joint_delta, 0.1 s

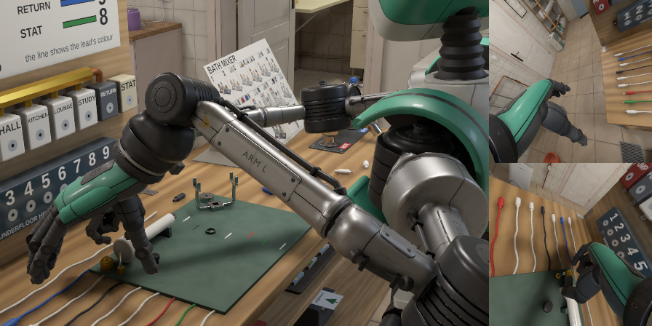R joints 81 0 -80 57 73 -53 -1, 581 154 71, 0 0 -100, 57 82 0, 12, tips 17 28 106, 17 67 107, 6 43 74, -10 40 66, -22 39 60. L joints 101 121 -68 130 83 -82 36, 312 494 274, 1 0 -100, -88 -47 -1, 96, tips 15 12 123, 21 -106 124, 4 -106 125, -13 -107 122, -28 -104 102. Torso joints 270. Base. Camera -151 979 648, 46 -81 -36, -87 -49 0

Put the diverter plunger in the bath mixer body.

R476492495480490523487499t500500500i500500500m500500500r500500500l500500500 B500500500
